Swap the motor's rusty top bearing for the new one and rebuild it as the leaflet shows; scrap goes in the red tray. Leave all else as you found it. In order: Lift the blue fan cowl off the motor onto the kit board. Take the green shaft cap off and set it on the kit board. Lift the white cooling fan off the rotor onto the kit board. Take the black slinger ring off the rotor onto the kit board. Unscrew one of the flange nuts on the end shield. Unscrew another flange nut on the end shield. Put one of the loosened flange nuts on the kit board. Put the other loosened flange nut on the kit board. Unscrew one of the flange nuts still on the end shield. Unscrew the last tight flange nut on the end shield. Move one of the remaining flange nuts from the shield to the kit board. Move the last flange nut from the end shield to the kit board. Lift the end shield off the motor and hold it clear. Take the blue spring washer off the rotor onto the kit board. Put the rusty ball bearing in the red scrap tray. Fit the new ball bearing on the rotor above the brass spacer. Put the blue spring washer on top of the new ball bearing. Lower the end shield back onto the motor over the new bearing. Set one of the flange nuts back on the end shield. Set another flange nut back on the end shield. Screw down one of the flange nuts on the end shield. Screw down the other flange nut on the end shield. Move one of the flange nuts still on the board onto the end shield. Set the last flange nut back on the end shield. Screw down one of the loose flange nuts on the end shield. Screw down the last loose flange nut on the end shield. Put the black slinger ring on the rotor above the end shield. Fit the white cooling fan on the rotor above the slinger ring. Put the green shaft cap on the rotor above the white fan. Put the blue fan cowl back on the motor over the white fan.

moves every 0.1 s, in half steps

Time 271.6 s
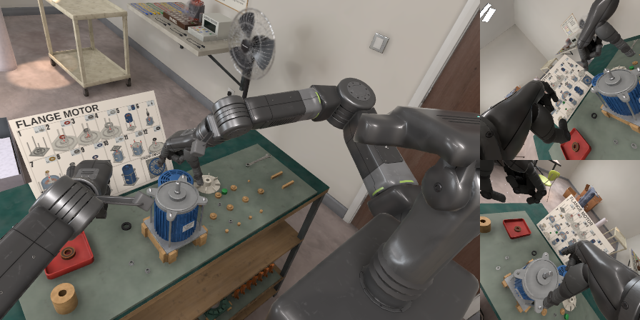C538 R485634398500600501409499541070t515488623i516603625m506543576r490540566l478539560e581583419 L451630368494594534517534407025t516481607i516426608m506456574r490460566l478461560e440594253

R511504509500494500500t500505501i499496501 L506510500498498500500t501496500i501505500
R530516530500480500500t500510501i499492500 L510538503494494498500t501490500i501511500
R550532554498464500500t500514501i500490500 L515572507488492497500t501489499i501511500
R563550571498456500500t500513497i500492498 L519598512484488497500t501491500i501505500
R568568578500450500500t500512491i500491490e586560523 L521612512480486494500t500501500
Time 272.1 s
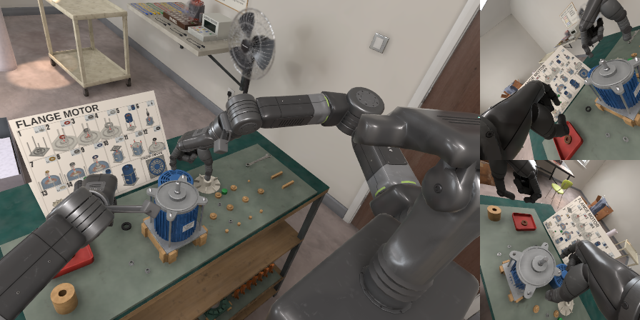C538 R493640407500600500402500521050t515502624i515591625m506544574r490540566l478539560e593591424 L452643369494596526522527406009t517470606i518436608m506456574r490460566l478461560e438597259

R566580573500446500500t501513483i501488483 L521618510480484494500t500503499i501503498m500500498r500500499l501500498e489528561
R559586565500444502500t500510485i501489484 L519618508480484494500t500503500i500502500m499500500r500500501l501500500e491532565
R552596558500446502500t500510490i501490491 L520618506482486495500t500497500e493536566
R546604552502446500500t501511497i501490498e518550503 L518616505482486495500m500500501r500500501l500500501e497542564
R541610545502446500500t501511499i501489500e504576500 L515608507482486495500t500499499i500501499e501544562
